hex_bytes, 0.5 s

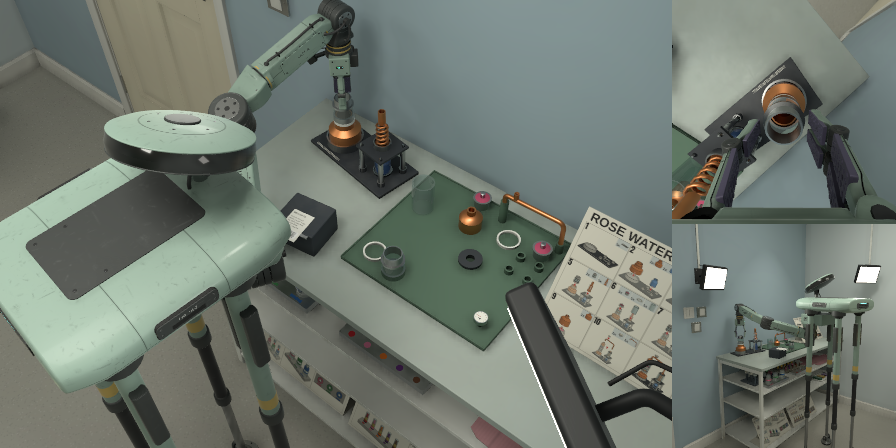R -66 1267 1584, 0 100 0, 0 0 100, 60. Base. Camera 1442, -5 75 66, 100 7 0

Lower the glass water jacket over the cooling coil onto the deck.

49A69F668800800800632800800800
